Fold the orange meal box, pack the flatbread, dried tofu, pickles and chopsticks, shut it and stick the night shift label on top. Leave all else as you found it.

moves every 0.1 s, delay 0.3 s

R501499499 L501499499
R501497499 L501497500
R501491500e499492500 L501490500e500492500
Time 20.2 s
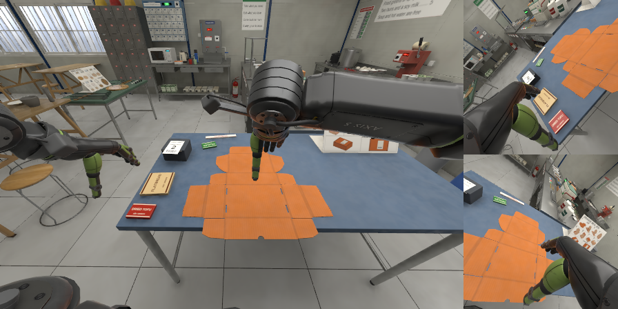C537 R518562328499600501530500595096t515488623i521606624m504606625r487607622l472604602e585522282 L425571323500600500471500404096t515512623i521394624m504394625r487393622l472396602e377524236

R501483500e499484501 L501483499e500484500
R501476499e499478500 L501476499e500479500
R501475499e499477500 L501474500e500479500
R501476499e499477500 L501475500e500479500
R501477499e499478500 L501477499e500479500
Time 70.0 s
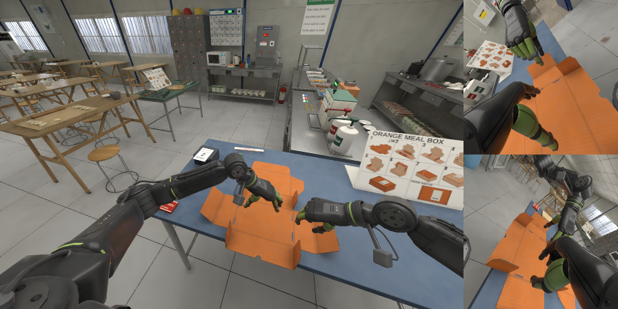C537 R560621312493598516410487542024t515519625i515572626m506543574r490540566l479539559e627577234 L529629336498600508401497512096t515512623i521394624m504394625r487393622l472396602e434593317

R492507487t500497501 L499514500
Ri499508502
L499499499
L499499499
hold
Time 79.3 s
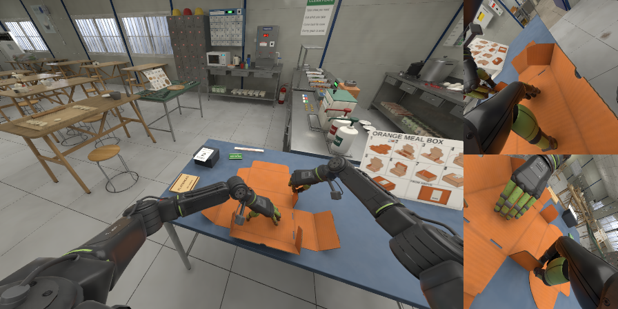C537 R574640366506597522404500527000t515538624i517550625m507543572r490540563l479539557e595582279 L531652336503600509401502513096t515510622i521394624m504394625r487393622l472396602e437603311

R498496497
R497492492501500499500m500500497r500501497l500501498
R496490487502500499500
R495491483503500500500m500500497r500501498 L491515498499499506500
R494493480503499500500i505475487m500501498r500501498l500501499 Lm501519502
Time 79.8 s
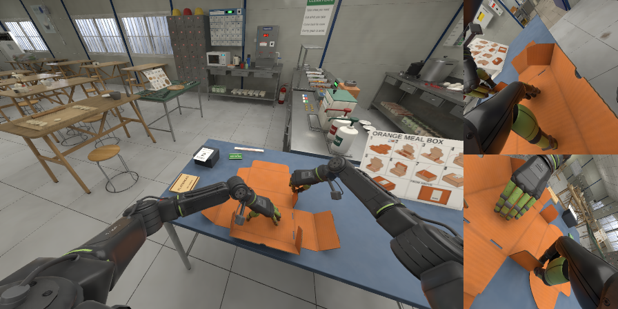C537 R574639365506597522404500527000t515539624i517551625m507543567r490540559l479539553e596582278 L531652336503600509401502513096t515510623i521394624m504394625r487393622l472396602e437603311

R492494477503499499500
R492498475502500499500 Lm499517503
R492502473502500499500m500501499r500502499l500501499
R491507473502499499500e516501479 Lm499516503
R492512473501499499500e513503480 Lm499516503
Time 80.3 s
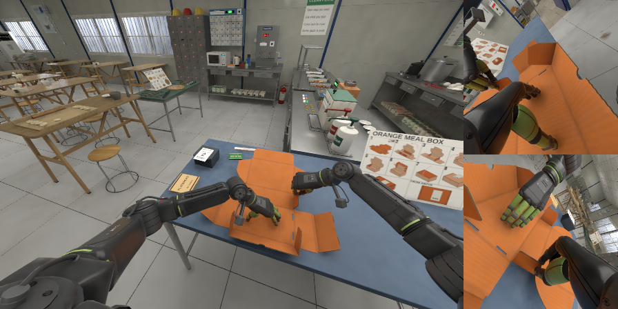C537 R572635357508596528404500526000t514539624i517551625m507544564r490542556l478541551e607583267 L531652336503600508401502513096t515511623i521394624m506396625r487393622l472396602e436603311

R493516474501499500500t507524490e510507480 Lm499516503
R493520476501500500500
R494522480501500499500
R496522485 Lm499515502
R498520491500499499500
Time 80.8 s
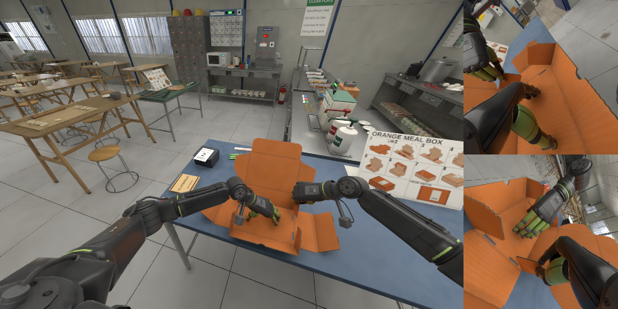C537 R569635346509593535404499526000t513539624i517551625m507545563r490543556l478542551e616584257 L531652337503600509401502513096t515510623i521394624m505395626r487393622l472396602e437603312

R499517495501500499500
R500515496t504524490i505475488 Lt503498500m500514502
hold
Lt504498500
Lm500514503
